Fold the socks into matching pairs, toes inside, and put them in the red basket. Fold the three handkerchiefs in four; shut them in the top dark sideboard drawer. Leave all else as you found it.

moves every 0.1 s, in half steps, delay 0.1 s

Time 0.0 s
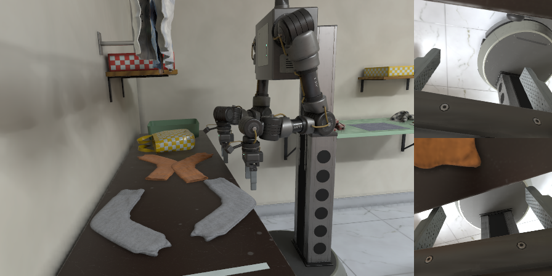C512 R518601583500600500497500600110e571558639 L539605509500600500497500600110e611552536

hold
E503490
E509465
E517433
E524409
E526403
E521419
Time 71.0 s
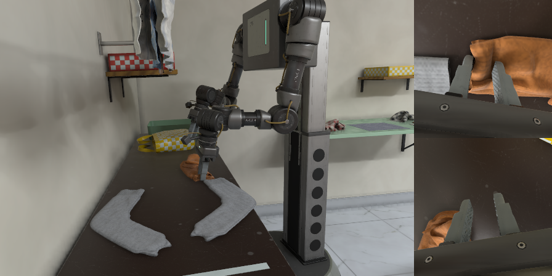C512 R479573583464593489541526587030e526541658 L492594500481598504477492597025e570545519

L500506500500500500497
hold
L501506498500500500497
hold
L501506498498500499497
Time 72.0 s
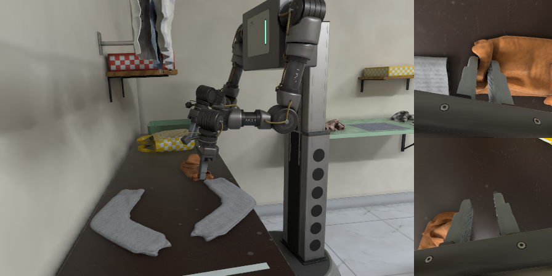C512 R479573583464593489541526587030e526541658 L492594500481598504477491597013e570545520

L501506498500500500497
hold
L502506496498500499497
hold
hold
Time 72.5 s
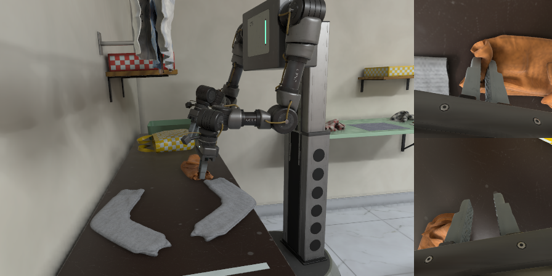C512 R479573583464593489541526587030e526541658 L492594500481598504477491597008e570545519

hold
hold
L501506498500500500497
L500502500
L500496504497500501500
L498486510494500504500
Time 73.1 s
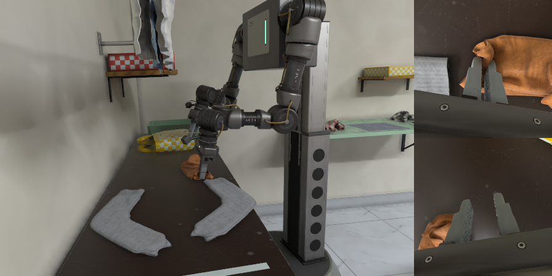C512 R479573583464593489541526587030e526541658 L492594500480598504476491597006e570545519

L497474518493500506497
L497466523495500507504
L496466524495500507500
L495466526495500507500
L493468527495500507500
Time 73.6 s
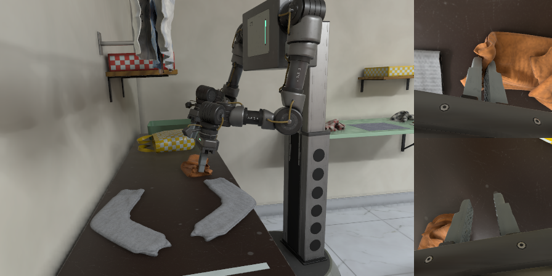C512 R479573583464593489541526587030e526541658 L491587505476597499476495597006e573545508

L492468529495500507500
L491470531495500507500e479486438
L493472532494502504500e473484441
L490476533494502504500e469482450
L492480534494500504500e467480460
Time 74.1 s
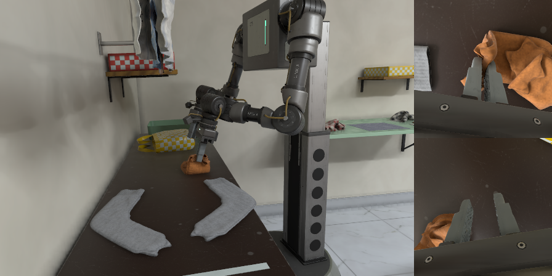C512 R479573583464593489541526587030e526542658 L489580512471595494477500597006e568542493

L491482535496500505500e464480467
L490482537497500503500e461480474
L490486539495500502500
L490490539493500501500
L490494539
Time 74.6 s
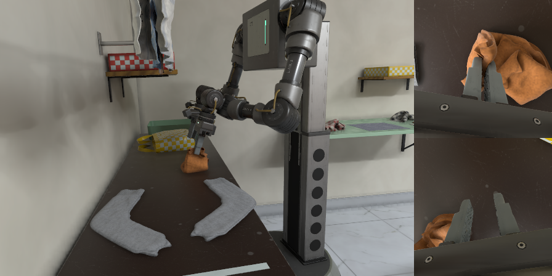C512 R479573583464593489541526587030e526541658 L487575521468594489476504597006e558536486

L490498537494500499500
L490504539494500499500
L488508538492500499500
L490512539493500497500
L490514537492500499500
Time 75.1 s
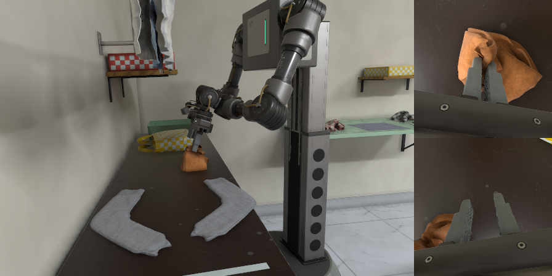C512 R479573583464593489541526587030e526541658 L484576531469593483476510597006e549534490

L489516535494498499500
L491518535494500499500
L492520534494500498500
L492522534494500498500
L491526531494498499500
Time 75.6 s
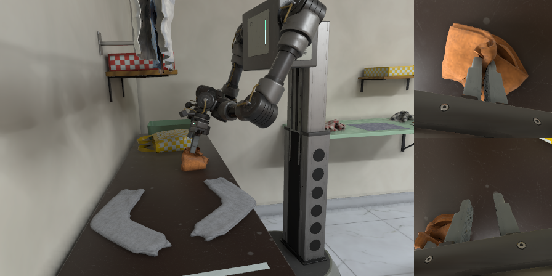C512 R479573583464593489541526587030e526541658 L482580538470593478476515596006e545534497

L493524527494500499500
L495520522
L498514514498500499500
hold
hold
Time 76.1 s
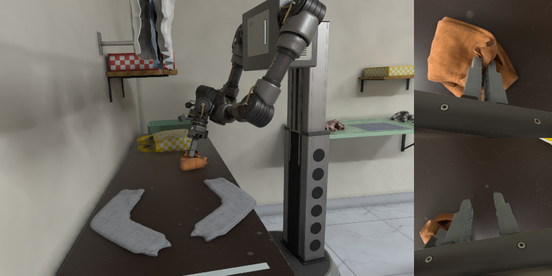C512 R479573583464593489541526587030e526541658 L480586545471592474476519595006e544535506

hold
hold
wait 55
Le504502495
L499502502
L502506505498502499500
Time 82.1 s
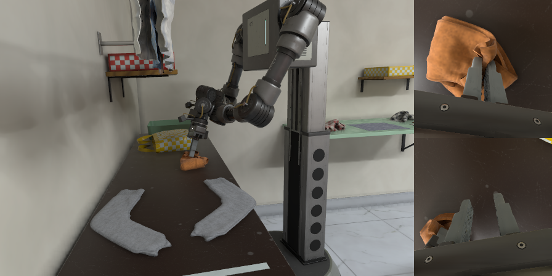C512 R479574583464593489541526587030e526542658 L480586545471592474475520595006e544535505

L505512509496506500500
L506514511494506499500
L504514511496506500500e507504503
hold
hold
